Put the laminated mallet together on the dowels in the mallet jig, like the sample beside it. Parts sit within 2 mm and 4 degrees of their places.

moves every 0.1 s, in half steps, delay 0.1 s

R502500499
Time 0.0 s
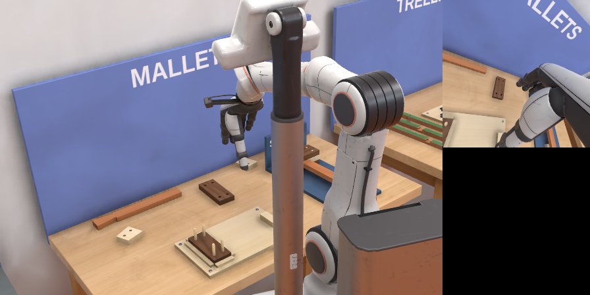C527 R498680604499600500475500597136t521485675i530648677m506649678r482650673l460647646e558599483

B500495500
B499482500
B498466500
B498454500
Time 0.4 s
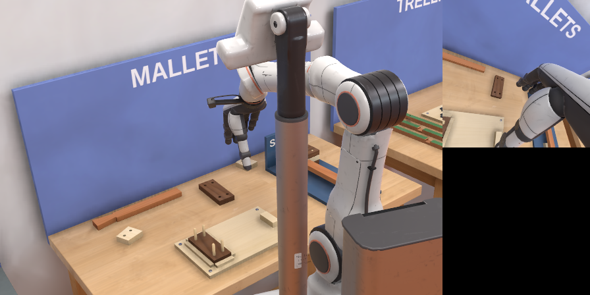C527 R502681605500600500475500597136t521485675i530648677m506649678r482650673l460647646e560599484

B498449499
B498454499
R498498499 B498464500
B499480500
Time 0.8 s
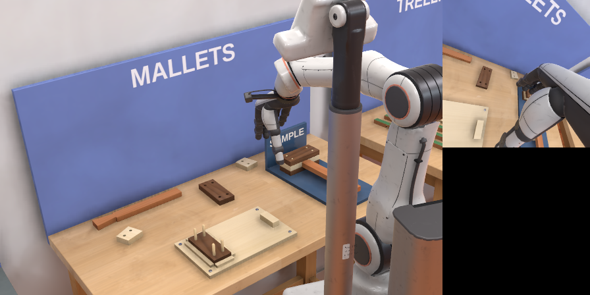C527 R522680610499600500475500597136t521485675i530648677m506649678r482650673l460647646e581599488

hold
hold
hold
hold
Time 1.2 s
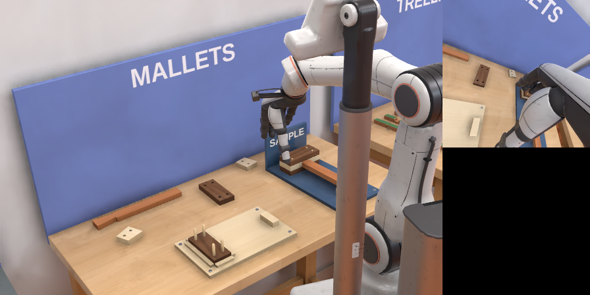C527 R526680610499600500475500597136t521484675i530648677m506649678r482650673l460647646e586599489

hold
hold
hold
Ri500501500
Rt525513503i501510496m500505500r500501500
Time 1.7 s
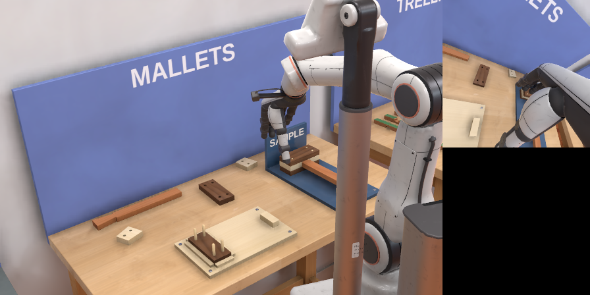C527 R526680610499600500475500597136t521485675i530649677m506649678r482650673l460647646e586599489

Rt568554495i503528486m500523496r499511497l499503499
Rt582596470i507548468m500543486r497531487l494509494
Rt548621442i507543467m501554473r495537481l488518486
Rt490608437i504524478m501536478r494537474l487520482
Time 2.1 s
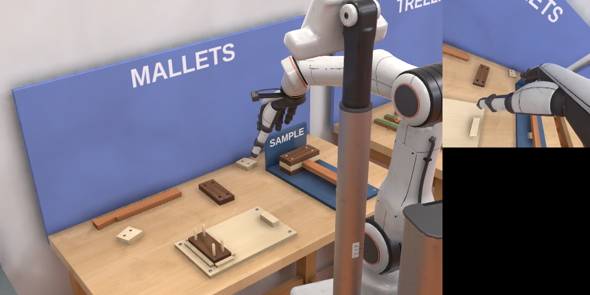C527 R526680610499600500475500597105t606559658i535685657m506686669r480673664l457652643e586599489

Rt467565461m500517486l489519481
Rt480522487i501505494m500509491r499508492l495508492
Rt494501502i502503497m500494506r500498502l498504496
Rt495489514i503490509m500427532r502467522l500490508
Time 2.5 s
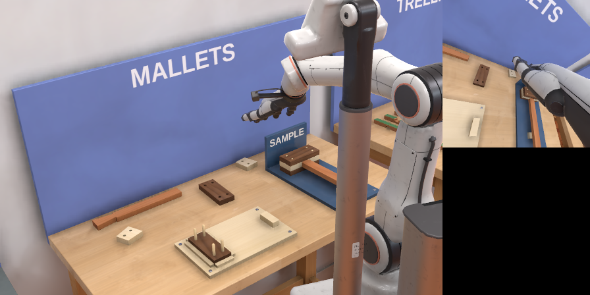C527 R526680610499600500475500597042t584643608i537698645m506715647r476700644l445669628e586599489

Rt484481521i503470522m501359503r506391519l508437522
Rt472474520i502464524m501366439r510361462l520392490
Rt472480511i501475514m501427419r508403414l522405439
Rt482488504i500486506m501485446l523460430
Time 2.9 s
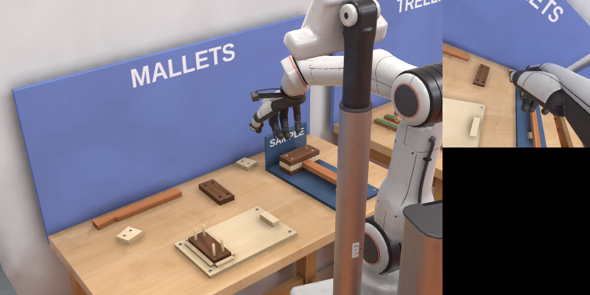C527 R526680610500600500475500597000t566624631i541670666m507572647r482584657l446593648e586599489

Rt491497500
Rt498497501m500501492r500501494l498501489
Rl500500498
R499504504500502500500t500498500l501501498
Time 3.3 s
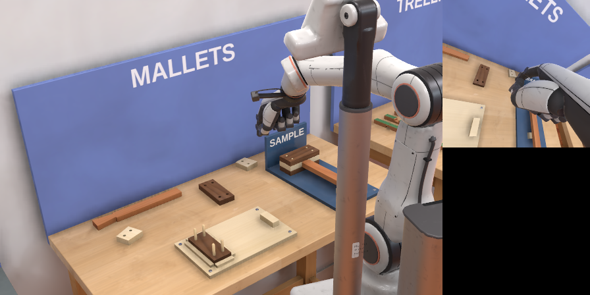C527 R526680610499600500475500597000t547612634i541656672m508557592r486553584l468553579e586599489

R498512513500506500500t500499500l501501499
R489528534501512502500t499500500
R481544556502520501500
R471558581502530501500
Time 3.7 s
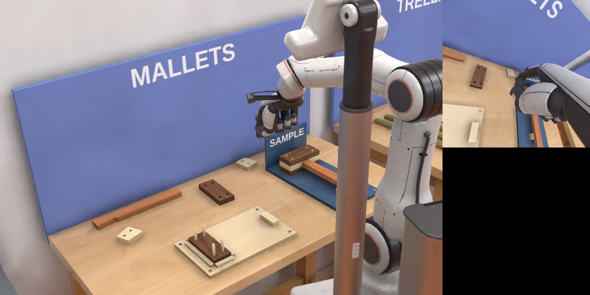C527 R524685616499600500482499598000t546611634i541656672m508557591r486553583l469553578e584599493

R466560599505538503500
R464562606505542503500
R462560607507542502500
R463560609509542502500
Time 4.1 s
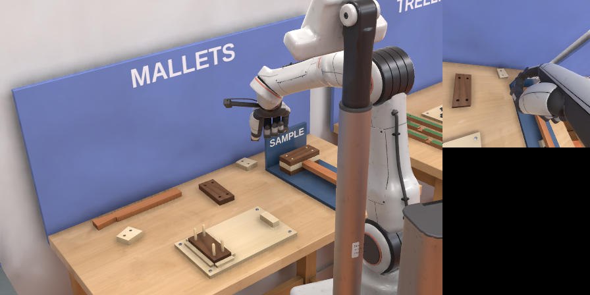C527 R517698637498600502511499599000t546611634i541656672m508557591r486553583l469553578e571599515

R465556602509540502500
R466554599508538500500
R466554597508536500500
R468554592506536500500
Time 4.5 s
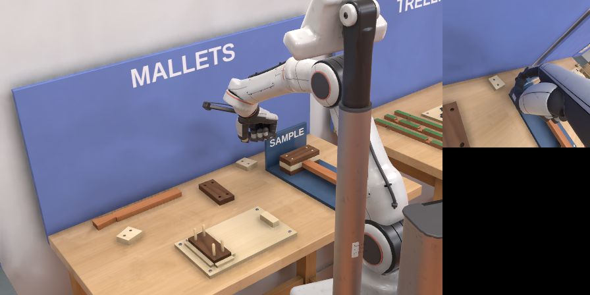C527 R509710660498600505539496592000t546611634i541656672m508557591r486553583l469553578e555610540

R470556585506534500500
R475556574508528500500
R483554551506520500500
R493544527504510501500
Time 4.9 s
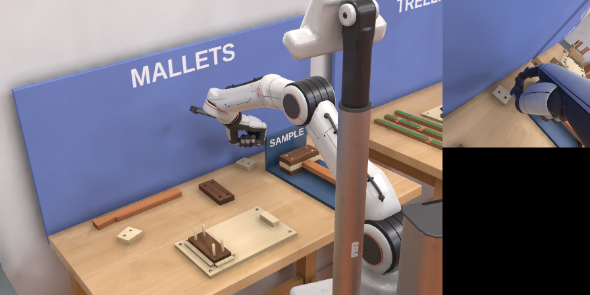C527 R502723677500600508559493580000t546611634i541656672m508557591r486553583l469553578e542628559

R499528513504504501500
R501514504
hold
hold
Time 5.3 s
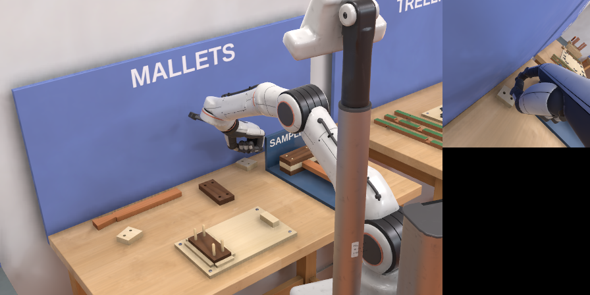C527 R501728680500600510562492578000t546611634i541656672m508557591r486553583l469553578e539635563

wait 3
R503496497
R505496496
hold
hold
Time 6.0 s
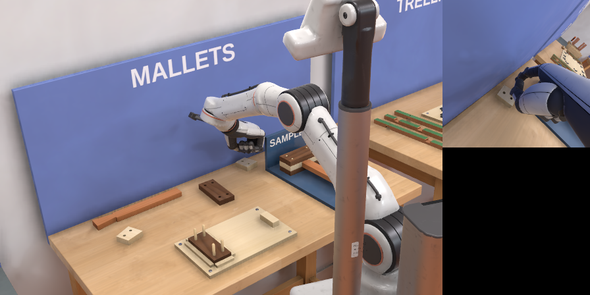C527 R502728680500599510562492578000t546611634i541656672m508557591r486553583l469553578e539634563

hold
R502498499
R502504501
R501508502
R501510504
R501508504
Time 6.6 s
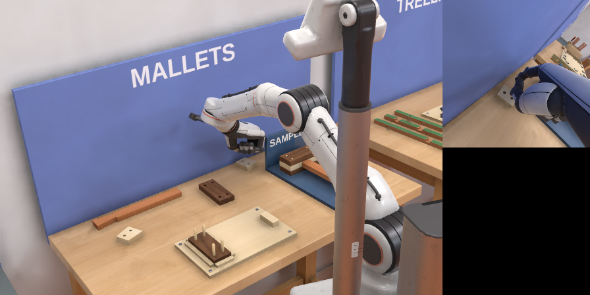C527 R502729680500599510562492578000t546611634i541656672m508557591r486553583l469553578e539635563

R502508501
R502506501
R503508503
R501508504
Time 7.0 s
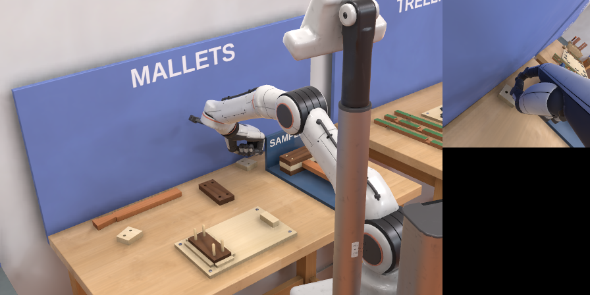C527 R501731681500599510562492578000t546611634i541656672m508557591r486553583l469553578e539636564

R501510502
R502508499
R504508499500500500500
R502508499
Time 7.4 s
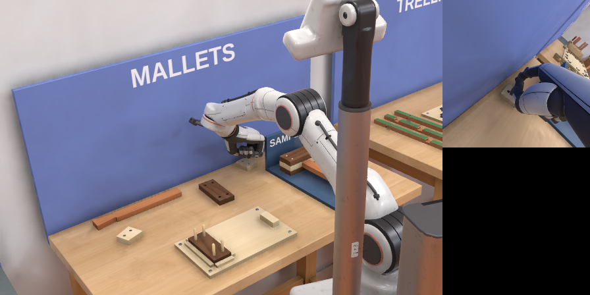C527 R501734682500600510562492578000t546611634i541656672m508557591r486553583l469553578e538638565

R502508499
R501508498
R503510497
R502510499
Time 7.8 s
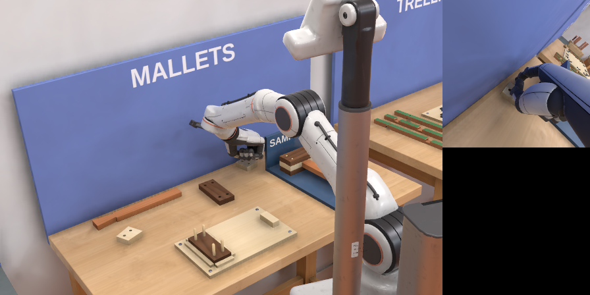C527 R501736682500600510562492578000t546611634i541656672m508557591r486553583l469553578e538639566

R502510499
R502510499
R503510497
R503508497
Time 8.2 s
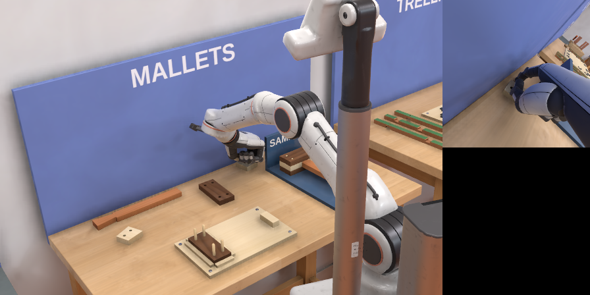C527 R501739682500600510562492578000t546611634i541656672m508557591r486553583l469553578e538640566

R502508499
R502508499
R502498499i500500501
hold
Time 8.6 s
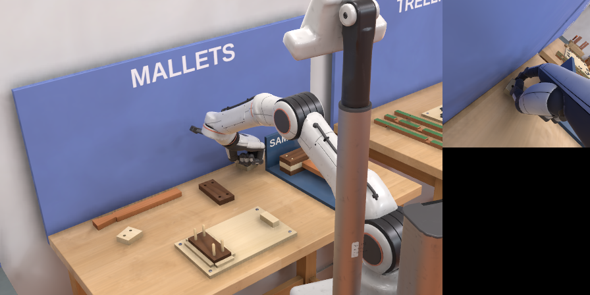C527 R501741682500599511562491578000t546611634i540656672m508557591r486553583l469553578e537641566

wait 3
Ri501500500
hold
R501498498
R501494498
R501492496497500503500
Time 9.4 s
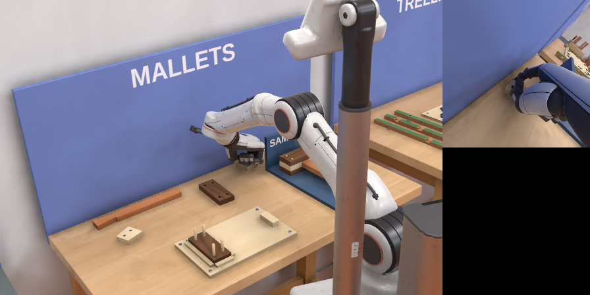C527 R501740682500599510562492578000t546611634i541657672m508557591r486553583l469553578e537641566

R498494494i500500499
R492496488
R485496477498498499500i499499500
R485494469496492499500
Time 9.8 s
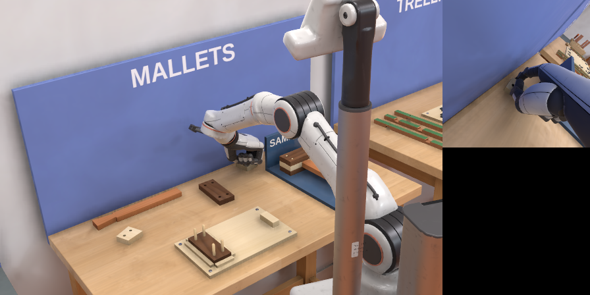C527 R500740680499600509562493578000t546611634i541657672m508557591r486553583l469553578e537640566

R488492464492486500500
R492492459492480500500
R498490457492478500500
R504492455492476500500
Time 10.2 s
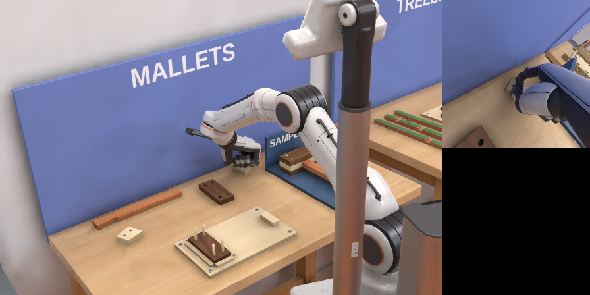C527 R497739672499600504552497585000t546611634i541656672m508557591r486553583l469553578e538634562

R508492456492474500500
R512494455494470500500
R514494454498470501500
R516496456498472501500
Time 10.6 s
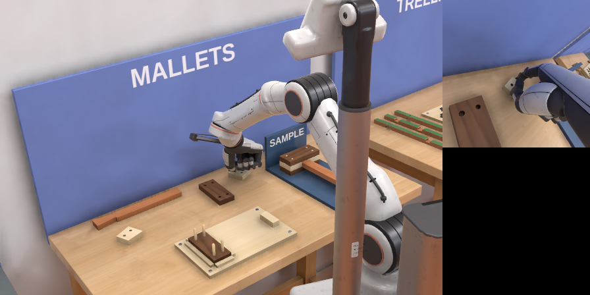C527 R498738662500600499533501594000t546611634i541656672m508557591r486553583l469553578e543625556

R519498459498472501500
R516498470500478500500
R512498484500488500500
R507494494
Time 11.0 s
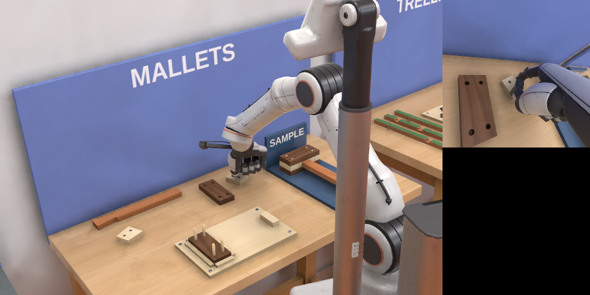C527 R501738655500600500516500599000t546611634i541656672m508557591r486553583l469553578e548618549

R503490497
R501474498499498502500
R502454499
R504440505500490500500
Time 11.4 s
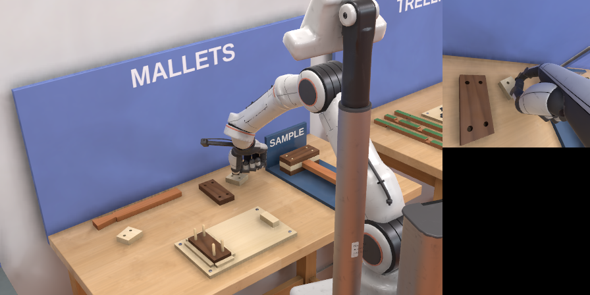C527 R502734654500600499513501599000t546611634i541656672m508557591r486553583l469553578e550616548

R504440507500480500500
R505458511500470500500
R506478515500462500500
R505490517498458501500
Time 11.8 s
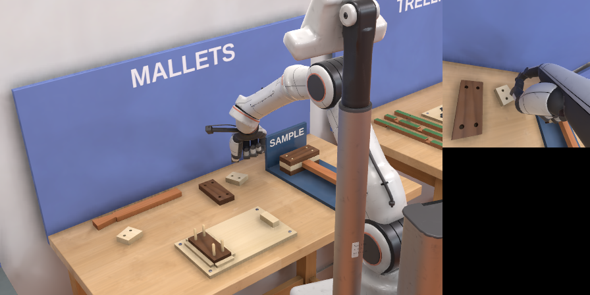C527 R502724656501600499496501600000t546611634i541656672m508557591r486553583l469553578e554612545

R507494517499460502500
R506496515501464502500
R508498512501466502500
R506498513501466502500
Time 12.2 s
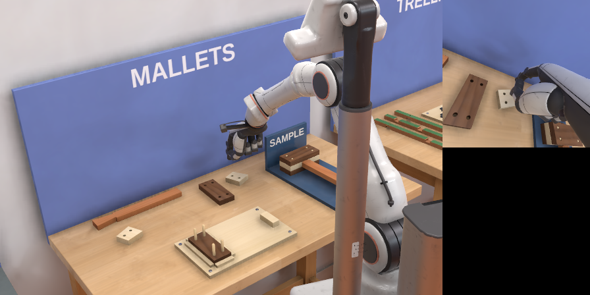C527 R503723660502600499467502594000t546611634i541656672m508557591r486553583l469553578e558613547

R506498515501466502500
R506500513499466502500
R506500513499466502500
R506500513499466502500
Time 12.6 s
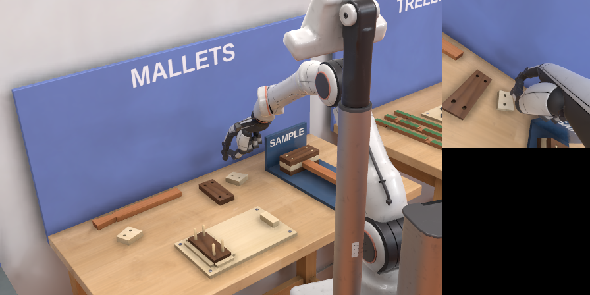C527 R504723663502600499443502582000t546611634i541656672m508557591r486553583l469553578e560615551

R505500511499466502500
R504500507499476502500
R503500503501488502500
R502498501501494502500
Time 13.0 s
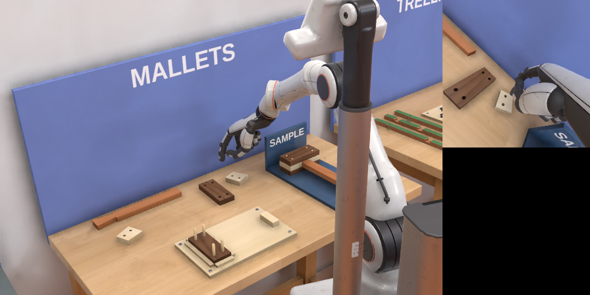C527 R505723665502600499427502569000t546611634i541656672m508557591r486553583l469553578e561618556

hold
hold
R501500498
hold
hold
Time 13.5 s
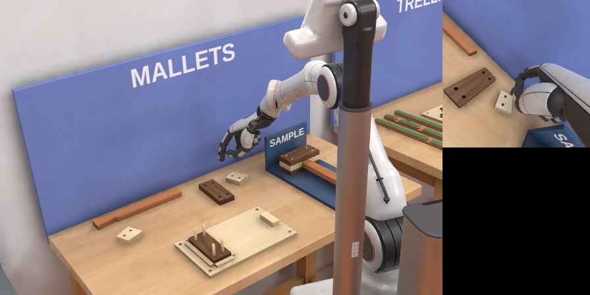C527 R505723666501600499426501567000t546611634i541656672m508557591r486553583l469553578e562619557

Rt500499500
Rt500486515i499499501m500498509
Rt495458535i496495503m499504541r500500502l500500501
Rt485406542i494494504m500538574r500501505l501500502
Rt482402526i494490505m501583571r500503509l501500502
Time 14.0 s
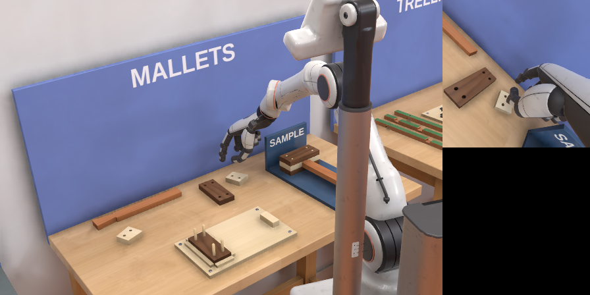C527 R504723665501600499426501567001t544582662i538653674m507556621r486553584l469553578e562619557

Rt482426505i497495502m502575539l501502505
Rt488461495i499499501m501544509
Rt494483496m501522500r500501502l501501504
hold
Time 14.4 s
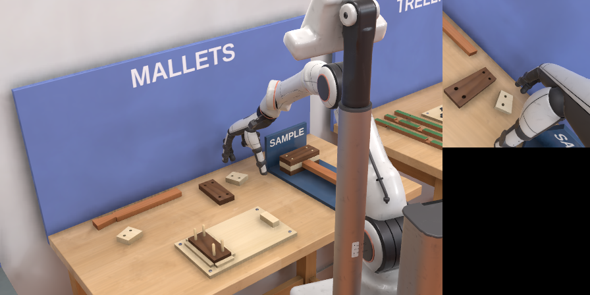C527 R504723665501600499426501567129t524492677i534647677m509636678r486556592l470555583e562619557

Ri500501500l500500501
Rt500504501i500493501m500494500
Rt500509501i500487501m500488500
Rt500514501i500487500m500488500
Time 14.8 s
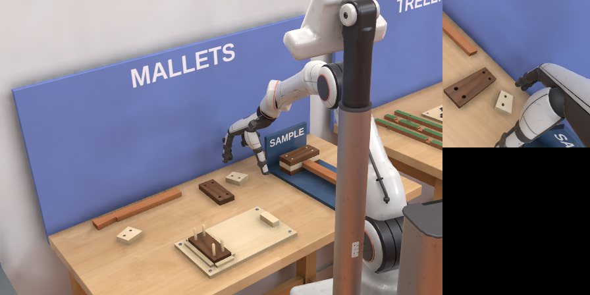C527 R504723665501600499426501567135t522488676i533643678m509644678r486557593l470555585e562619557

Rt499513500i500489500m500488500
Rt499511500i500488500m500488500
Rt500512500i500488500m500488500
Rt500512500i500488500m500488500
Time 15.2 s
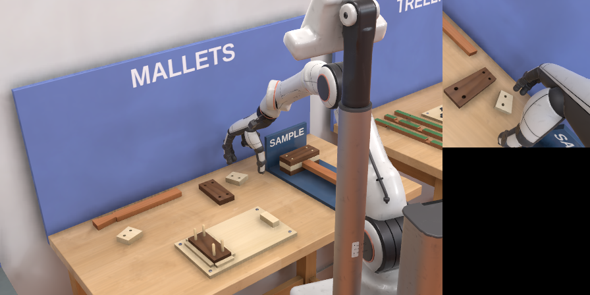C527 R504723665501600499426501567101t521504677i533626678m509628678r486557594l470555585e562619557

Rt500511500i500495500m500489500
Rt500503500i500495500m500495500
Rt500502500m500497500
Rt500499500i500499500
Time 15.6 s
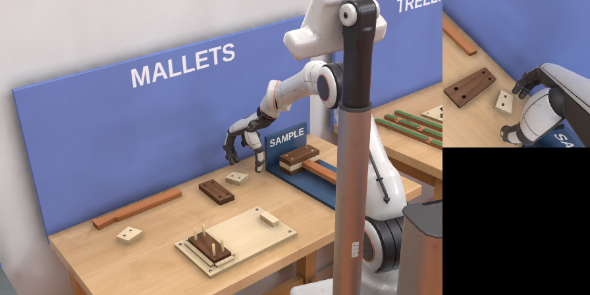C527 R504723665501600499426501567080t521515677i533617678m509616678r486557594l470555585e562619557

Rt500506500i500498500m500496499r500500499l501501499
Rt500502500i500499500m500499500r499500500l501500500
Rt500504500i500497500m500498500
Rt500500499i501500500m500501500r500500501
R499498498t500500499
R498500501t500499500i500501500
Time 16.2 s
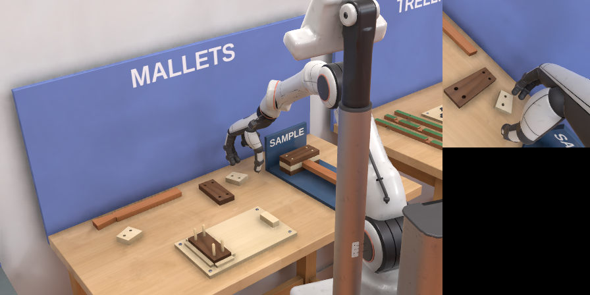C527 R504723665501600499426501567073t521519677i534614678m509614678r486557594l470555585e562619557

R498502501500498500500
R498502501
R496502501501498502500
R494502502501496502500
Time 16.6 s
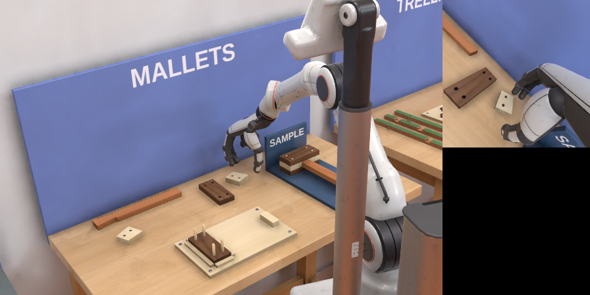C527 R504724666501600499426501567075t521518677i534615678m509615678r486557594l470555585e561619558

R494504502500496500500
R493504504500496500500
R492504502500496500500
R492506502501496502500
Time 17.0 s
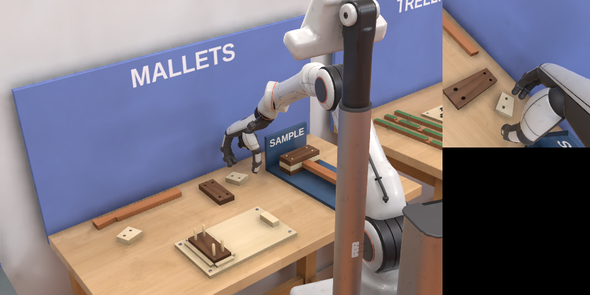C527 R502725667501600499424501564075t521518677i534615678m509615678r486557594l470555585e560621559

R493504504501496502500
R493506504500496500500
R493506504500496500500
R493506504501496502500
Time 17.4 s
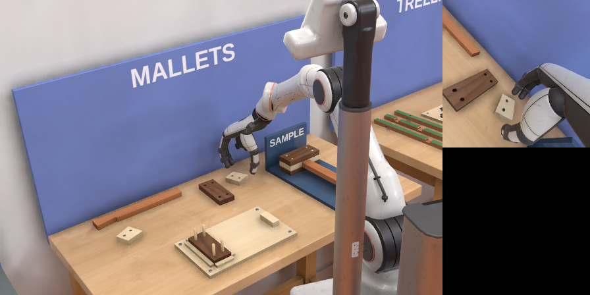C527 R500726668501600499422501562075t521518677i534615678m509615678r486557594l470555585e559623561

R493502504502496501500
R494504502500496500500
R494504502500496500500
R495504504501496502500
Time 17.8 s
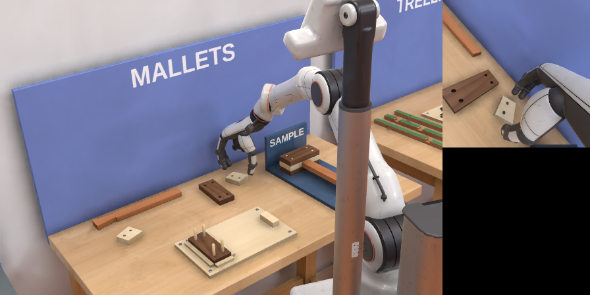C527 R498728669500600500420501559075t521518677i534615678m509615678r486557594l470555585e559625563

R496502501
R498502501500498500500
hold
R500500500
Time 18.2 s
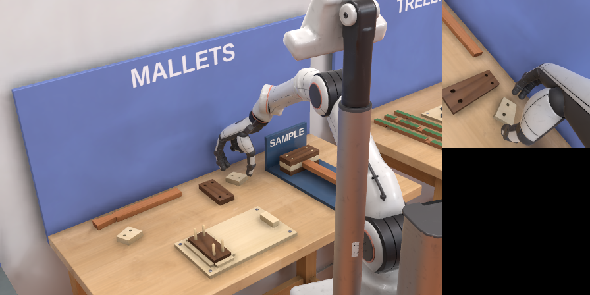C527 R497729670500600500418500558075t521518677i534615678m509615678r486557594l470555585e558626565

hold
hold
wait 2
R499500498
hold
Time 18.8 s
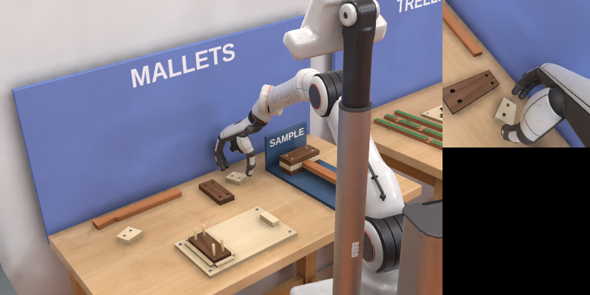C527 R497729670500600500418500557075t521518677i534615678m509615678r486557594l470555585e558627565

R500502500
R502504499502498501500
R501506498
R501508498500500500500
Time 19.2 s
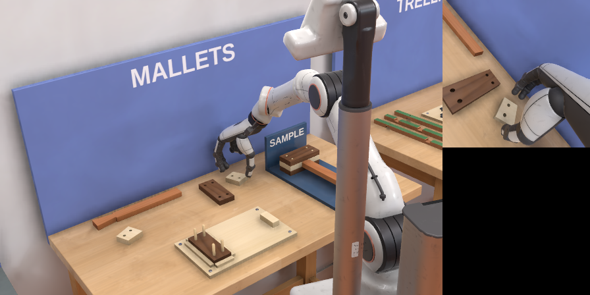C527 R496731670500600500418500557075t521518677i534615678m509615678r486557594l470555585e558627565

R502508499
R502510499
R502510499
R501510498
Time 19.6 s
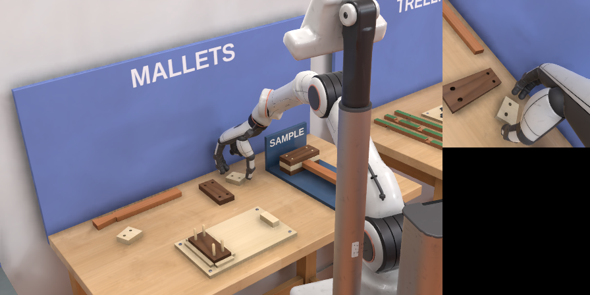C527 R496733670500600500418500557075t521518677i534615678m509615678r486557594l470555585e558628566

R501510498
R501510498
R503510497
R503508497
